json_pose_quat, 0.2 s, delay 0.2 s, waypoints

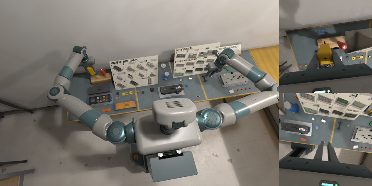R 443 -491 263, 0 0 -100, 0 -100 0, 17. L 676 453 209, 1 0 -100, 2 -100 0, 42. Base. Camera -25 138 1265, 38 -5 -92, -16 -99 -1
{"right": {"position": [0.443, -0.491, 0.263], "rotation": [0.001, 1.000, 0.002, -0.001], "gripper": 0.017}, "left": {"position": [0.676, 0.453, 0.209], "rotation": [0.002, 1.000, 0.010, 0.004], "gripper": 0.042}, "base": [0.000, 0.000, 0.000]}

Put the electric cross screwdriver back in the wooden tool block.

{"right": {"rotation": [0.001, 1.000, -0.003, 0.002]}, "left": {"position": [0.676, 0.453, 0.167], "rotation": [0.000, 1.000, 0.006, 0.006], "gripper": 0.032}, "base": [0.000, 0.000, 0.001]}
